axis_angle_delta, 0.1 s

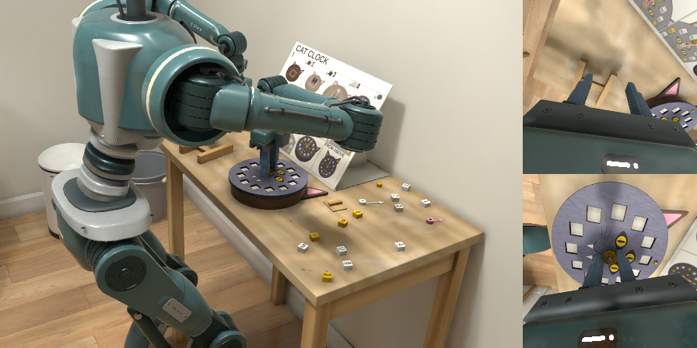R 335 -42 842, 0 0 -100, 92 39 0, 26. L 367 214 878, -1 0 -100, 42 -91 0, 60. Base. Camera -382 -1105 1519, 48 74 -47, 85 -53 4

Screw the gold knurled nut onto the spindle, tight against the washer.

right gripper: 3.9
base: 0.0 0.0 0.0
